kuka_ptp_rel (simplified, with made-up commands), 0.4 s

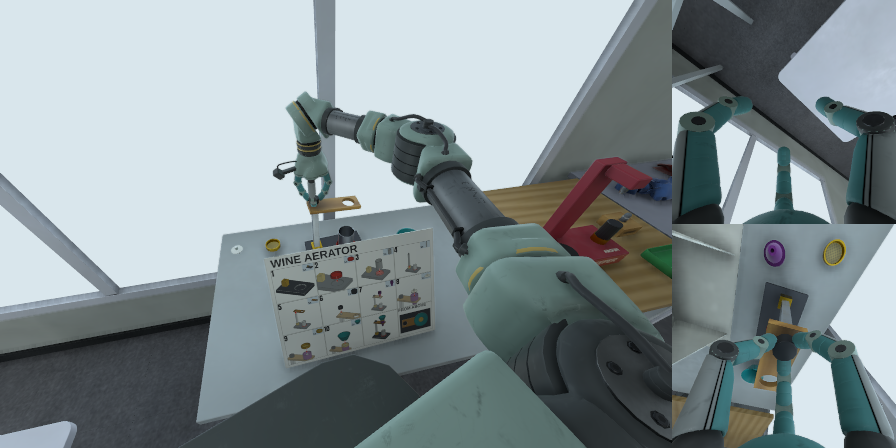R joints 89 29 -90 55 -125 108 -162, 642 -273 225, 0 -1 -100, 89 -45 0, 22, tips 0 -18 146, 17 10 146, -17 10 146. L joints 77 66 -62 82 -145 131 113, 492 501 277, 1 -1 -100, -84 55 -1, 81, tips 0 48 146, 42 -24 147, -42 -25 147. Torso joints 449. Base. Head -29 44. Camera 99 -39 688, 63 -36 -69, -49 -87 0

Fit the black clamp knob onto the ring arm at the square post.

R: PTP_REL {A1 -0.83, A2 0.10, A3 0.14, A4 0.19, A5 -0.01, A6 -0.89, A7 0.54}
R: GRIP(7.2)
L: PTP_REL {A1 0.00, A2 0.03, A3 0.01, A4 0.08, A5 0.00, A6 0.02, A7 0.04}
L: GRIP(81.9)
